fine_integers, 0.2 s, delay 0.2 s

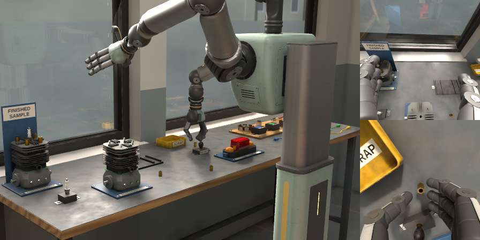R 651 -230 49, 0 0 -100, -41 -91 0, 24, tips 0 -22 145, 23 20 146, 0 20 146, -23 20 146. L 470 423 468, 86 -7 -50, -8 -100 0, 126, tips 0 76 145, 23 -74 147, 0 -74 147, -23 -74 147. Base. Camera -982 1471 661, 70 -68 -22, -70 -72 1
65083,-23033,4854,-30715,6595,-21,2393,0,-2180,14503,2303,1970,14634,0,1983,14622,-2303,1984,14640,46961,42319,46818,26802,-1071,15504,12610,0,7574,14486,2303,-7407,14654,0,-7407,14654,-2303,-7407,14654,0,0,0

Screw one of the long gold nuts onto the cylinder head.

64971,-23107,3646,-30708,6662,-11,2261,0,-1931,14403,2303,2003,14644,0,2015,14632,-2303,2004,14621,46998,42358,46789,26810,-1080,15510,12610,0,7576,14485,2303,-7410,14652,0,-7410,14652,-2303,-7410,14652,5,-2,-1
